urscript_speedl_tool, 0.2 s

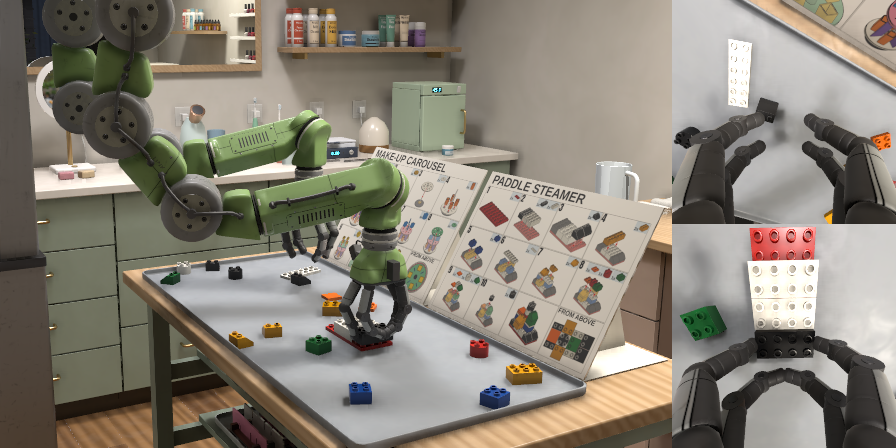R 74 492 1388, 0 100 0, 87 0 50, 56, tips 18 -35 146, 18 38 146, -18 5 139, -18 -5 139. L -55 447 1762, 0 100 -1, 81 0 -59, 43, tips 18 29 147, 18 -30 146, -18 -30 147, -18 30 147. Base. Camera 1348, 0 21 98, 100 0 0

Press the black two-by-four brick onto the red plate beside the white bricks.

speedl(in_tool([0.004, -0.002, 0.005, 0.00, 0.00, 0.00]), a=5) # right
rq_move(171) # right
set_thumb([0.000, 0.000, 0.000]) # right
set_index([0.000, 0.000, 0.000]) # right
set_middle([0.000, 0.000, 0.000]) # right
set_ring([0.000, 0.000, 0.000]) # right
speedl(in_tool([0.000, 0.000, 0.000, 0.00, 0.00, 0.00]), a=5) # left
rq_move(167) # left
set_thumb([0.000, 0.000, 0.000]) # left
set_index([0.000, 0.000, 0.000]) # left
set_middle([0.000, 0.000, 0.000]) # left
set_ring([0.000, 0.000, 0.000]) # left
set_base([0.000, 0.000, 0.00])
